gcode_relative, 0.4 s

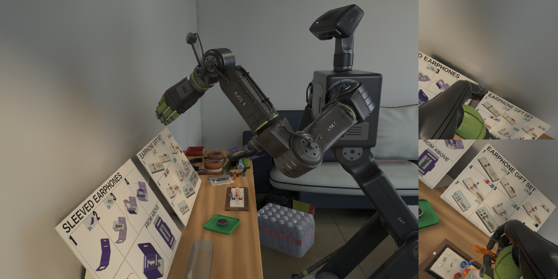R 409 22 102, 20 2 -98, 97 11 20, 3, tips 17 33 106, 18 58 108, 7 44 64, -10 42 57, -22 41 52. L 553 290 433, 26 -84 -48, -81 -46 36, 96, tips 15 12 123, 21 -106 124, 4 -106 125, -13 -107 122, -28 -104 102. Base. Camera 310 1217 567, 15 -96 -25, -99 -15 -3

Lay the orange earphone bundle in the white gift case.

T1 G91 G1 X0.8 Y-30.4 Z-17.9 A-0.1 B0.6 C0.5 S0.0
